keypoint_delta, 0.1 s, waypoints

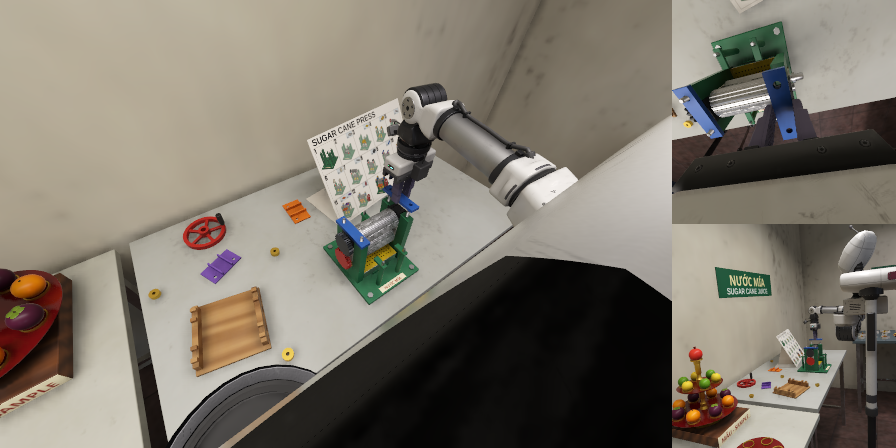R 163 436 479, 0 100 -2, 83 1 56, 25. Base. Head -34 49. Camera 665, 0 75 66, 100 0 0

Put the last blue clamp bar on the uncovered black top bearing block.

R500505501520500513480500486 B500501500
